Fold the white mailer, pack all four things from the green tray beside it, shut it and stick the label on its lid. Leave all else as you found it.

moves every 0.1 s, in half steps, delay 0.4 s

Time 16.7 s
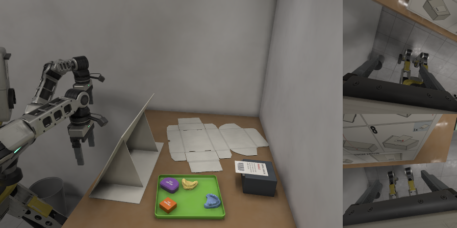C524 R421619441500600500499500400110e387576378 L396609525500600500499500400110e343573570

hold
R500498500 L500498500
R500490500e500490500 L500490500e500490500
R500480500e500478500 L500480500e500480500
R500470500e500468500 L500470500e500470500
R500462500e500464500 L500462500e500462500
R500454500e500458500 L500454500e500458498
R500450500e500456502 L500450500e500456498
R500452500e500456502 L500452500e500456498
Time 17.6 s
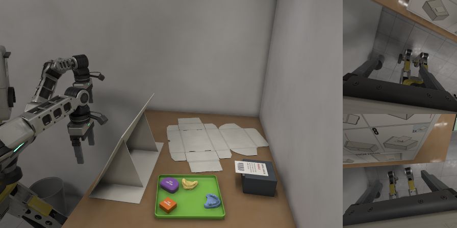C524 R421617441500600500498500400110e387573378 L396606525500600500498500400110e343571570

R500458500e500458500 L500458500e500458500
R500460500e500460500 L500460500e500458500
R500460500e500460500 L500460500e500458500
R500458500e500458500 L500458500e500458500
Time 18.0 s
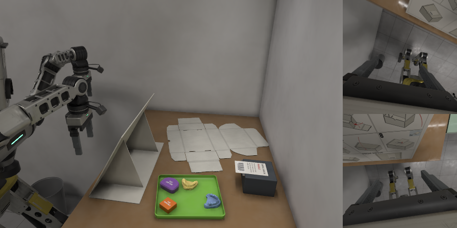C524 R421607441500600500499500400110e386565379 L396597525500600500499500400110e343562569

R500456500e500458500 L500456500e500458500
R500458500e500458500 L500460500e500458500
R500460500e500458500 L500460500e500458500
R500462500e500458500 L500460500e500458500
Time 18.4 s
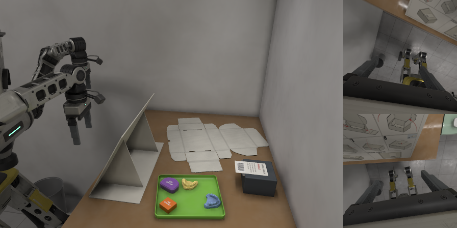C524 R421598441500600500499500400110e386555379 L396587525500600500498500400110e343553569

R500458500e500458500 L500458500e500458500
R500456500e500458500 L500458500e500458500
R500460500e500458500 L500460500e500458500
R500458500e500458500 L500458500e500458500
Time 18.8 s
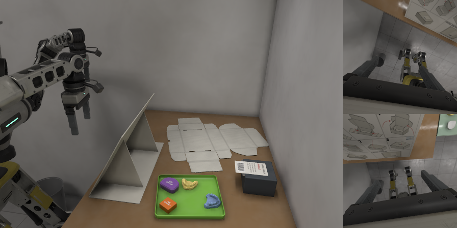C524 R421589441500600500499500400110e386546379 L396578525500600500498500400110e343544569

R500458500e500458500 L500458500e500458500
R500460500e500458500 L500460500e500458500
R500460500e500460500 L500460500e500460500
R500460500e500460500 L500460500e500460500
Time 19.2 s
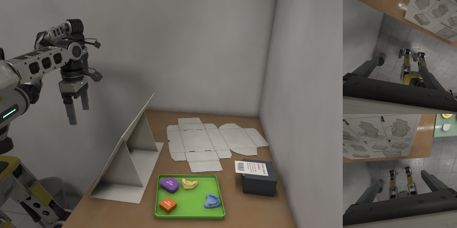C524 R421580441500600500499500400110e386537379 L396569525500600500498500400110e343535569

R500460500e500460500 L500460500e500460500
R500460500e500460500 L500460500e500460500
R500462500e500462500 L500462500e500462500
R500470500e502464498 L500470500e502464502
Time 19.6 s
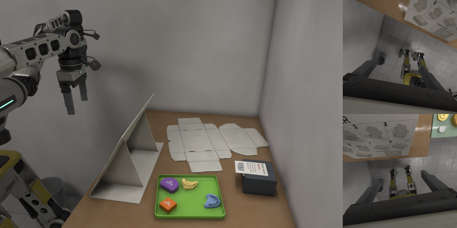C524 R421571441500600500499500400110e386528379 L396560525500600500498500400110e343526569

R500480500e502470498 L500480500e501472504
R500490500e502484498 L500490500e502484502
hold
hold
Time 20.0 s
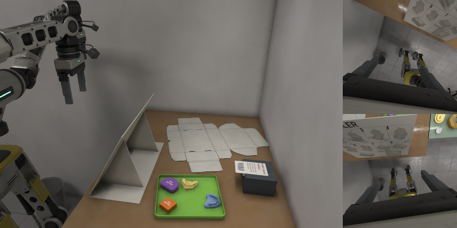C524 R421562441500600500499500400110e386519379 L396551525500600500498500400110e343517569

hold
hold
R499498508504504503500 L501498496494496499491
R487494544528522512500 L512492480468476496500
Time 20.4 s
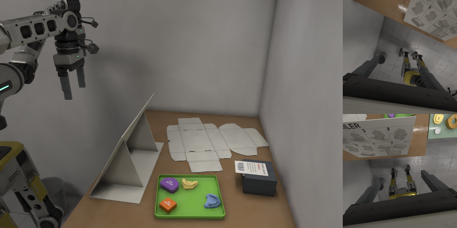C524 R421559441500600500499500400110e387515378 L396549525500600500499500400110e343513570

R476486585552542524495 L523486464442452493491
R477472599561552532500e509522483 L534472460428442494500
R486458597562556536500e506520481 L540458461422440495491
R495444589560556540500 L544444470421442499500
R503432578557556543495 L549432479420446503492
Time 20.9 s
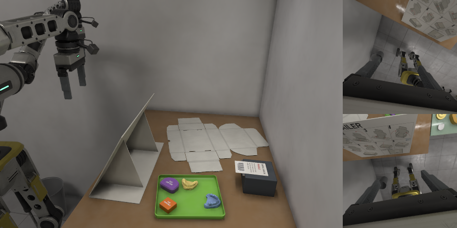C524 R419559445497600509492509401110e387517378 L397548523501600490506490401101e343515571

R516424568556556547500 L554424494417448507500
R528418558554556549500 L556418507415452510491
R538416544551554553500e499510485 L555412523414456514500
R547414531551552554495 L554412537413460516491
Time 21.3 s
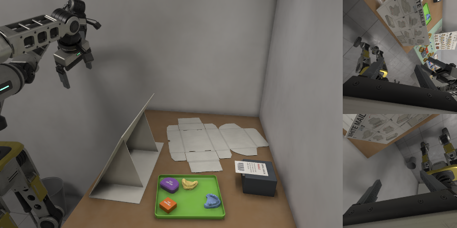C524 R416551465486583554448541425105e389521374 L405540515519580443544441432083e339528580

R555416519551550554500 L551414553411464518500
R564418508548548556500 L549420564409470519491
R570424495548546558500 L549428576408476521500
R577430482548546560495 L549440587410480524492
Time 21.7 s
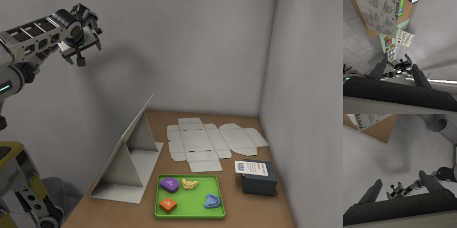C524 R421533478491549587411535471100e390525371 L417522516542536416563422498066e338542585

R581442471549544562500 L547454595410484526500
R582450463549542562500 L547468596409490527500
R586464453547542562500 L550486599409494529500
R586476443547542562500 L553502598409498529500
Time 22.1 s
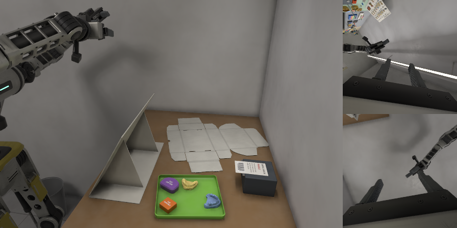C524 R435516480512515598401496512095e389526369 L428505530559486421567453558048e339555587

R583490437547540564500 L556520590410500532500
R580502432547540564500 L560536583412504534500
R575516427547540564500 L563556573412506536500
R570530424547542564500 L568572562413508538500
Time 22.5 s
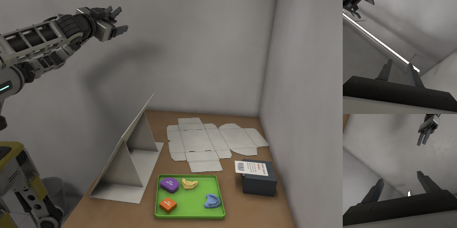C524 R453505472541493591423445531090e387524367 L438498551572455447564515575040e340563588

R562544422547542564500e472458517 L571588544415508541500
R551554422545542564500 L570598528416508543500e532524492
R539564424543542561500 L568610509420508544500e534526490
R528568428542542559500 L562616494426508547500e541524487
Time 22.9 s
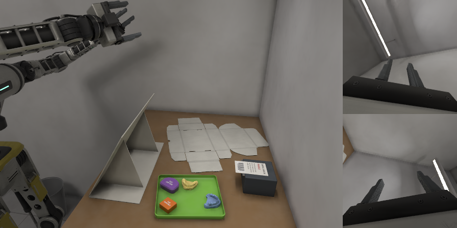C524 R470505457570491570468408521090e382517367 L451505569584450479554573542040e343568587

R515572432538540556500e474460540 L554616482430506548500e541526486
R506572434537540554500e492490509 L545618468436504549500
R494582438536542556500e515524472 L535624454437500553500
R481594437535546560500e527546454 L526634438435498563500
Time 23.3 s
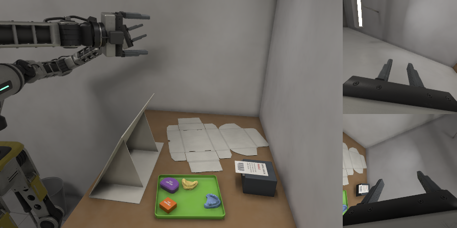C524 R482516440589509545516402489090e376508372 L467526575596472498527595484040e349573585

R465596440535550564500e529552455 L512640425436496569500
R450594444535554564500e522540468 L491638417441490574500
R436588449530556565500 L470630413449484578500
R423584457528556564500e510518490 L445620412458480584500
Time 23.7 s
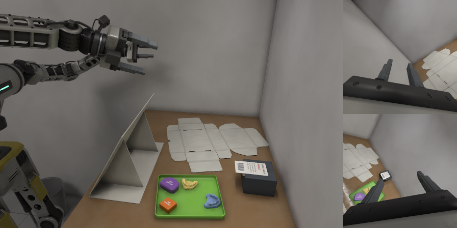C524 R483533426590537523544423454090e374506374 L477552569600510501493578438040e359579581

R409574464524556566500e508518489 L424606420467474587500
R396564470520556567500e503510493 L403586433481468590500
R386550478517556568500e500502498 L388560448493462590500e546476472
R379536485513556570500 L376532468506458587500e537450487
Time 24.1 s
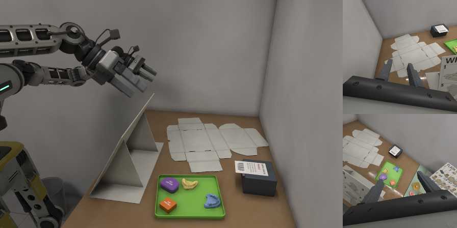C524 R473553414569572505546462420090e378514367 L476582551581558492468532411040e371584574

R398520491507546558500 L395512486513464570500e525444497
R448506496502524531500 L443502497509482536500
R488502500
L500500502500500502500
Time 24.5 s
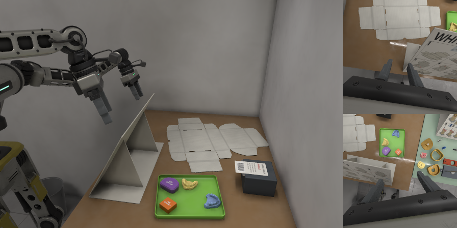C524 R451567407526596499519494402090e379516365 L456601536531595492482497402040e381583567

R500500500
L500500500 B503500502
B513500511
B528501523
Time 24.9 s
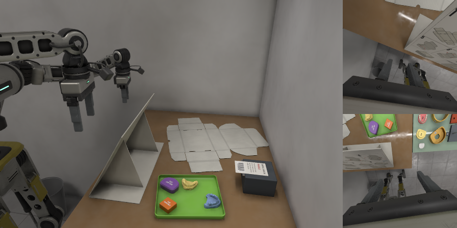C524 R438569406500600500499500400090e379516365 L442602534500600500498500400040e384576566

L506504503 B542501534
R507504503 B552502542
L502502502 B557502547
B556502547
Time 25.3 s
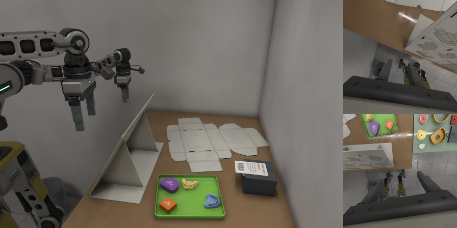C524 R440569408500600500500500400090e382516365 L442601535500600500499500400040e385576567

B551502542
B542502534
B528501524
B513500512
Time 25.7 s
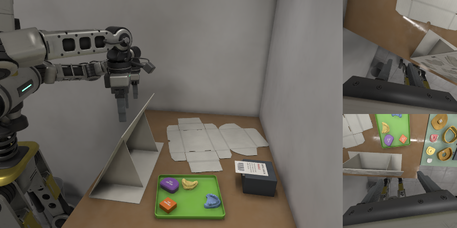C524 R466570423500600500512500401090e414516374 L454602550500600500511500401040e393576575

R495496495 L497496495
hold
hold
L502502502
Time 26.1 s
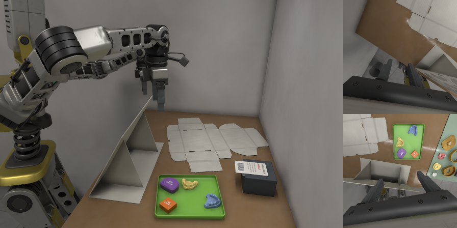C524 R489570440500600500522500403090e441516386 L462602565500600500522500402040e398576583

hold
hold
L505512485476518485500e468494518
L510522467455536471500e439494531
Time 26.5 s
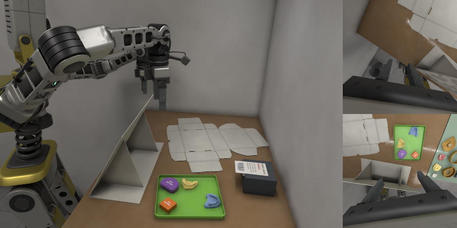C524 R488569440500600500523500403090e441516386 L462602565500600500522500403040e398576583

L509524463446542465500e436510526
L509524461444542465500
L509522461442542464500
L507518463444542465500
